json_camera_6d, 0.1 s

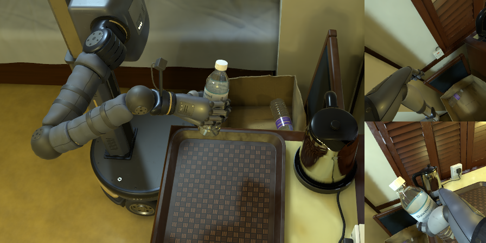R 94 -61 1340, 60 -19 78, 77 41 -49, 47, tips 14 16 124, 20 77 125, 4 78 125, -13 80 121, -28 87 110. L 255 -390 1481, 11 58 81, -99 -5 17, 96, tips 15 12 123, 21 -106 124, 4 -106 125, -13 -107 122, -28 -104 102. Camera 2189, -11 -58 -81
{"right": {"position": [0.094, -0.061, 1.340], "rotation": [0.229, -0.890, -0.394, 0.767, 0.414, -0.490], "gripper": 0.047, "thumb": [0.014, 0.016, 0.124], "index": [0.020, 0.077, 0.125], "middle": [0.004, 0.078, 0.125], "ring": [-0.013, 0.080, 0.121], "little": [-0.028, 0.087, 0.110]}, "left": {"position": [0.255, -0.390, 1.481], "rotation": [-0.133, 0.812, -0.569, -0.985, -0.045, 0.166], "gripper": 0.096, "thumb": [0.015, 0.012, 0.123], "index": [0.021, -0.106, 0.124], "middle": [0.004, -0.106, 0.125], "ring": [-0.013, -0.107, 0.122], "little": [-0.028, -0.104, 0.102]}}

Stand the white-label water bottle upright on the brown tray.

{"right": {"position": [0.075, -0.023, 1.306], "rotation": [0.163, -0.844, -0.510, 0.720, 0.456, -0.524], "gripper": 0.032, "thumb": [0.016, 0.051, 0.114], "index": [0.020, 0.056, 0.121], "middle": [0.004, 0.066, 0.122], "ring": [-0.013, 0.074, 0.121], "little": [-0.028, 0.086, 0.110]}, "left": {"position": [0.255, -0.391, 1.481], "rotation": [-0.133, 0.811, -0.569, -0.985, -0.044, 0.167], "gripper": 0.096, "thumb": [0.015, 0.012, 0.123], "index": [0.021, -0.106, 0.124], "middle": [0.004, -0.106, 0.125], "ring": [-0.013, -0.107, 0.122], "little": [-0.028, -0.104, 0.102]}}
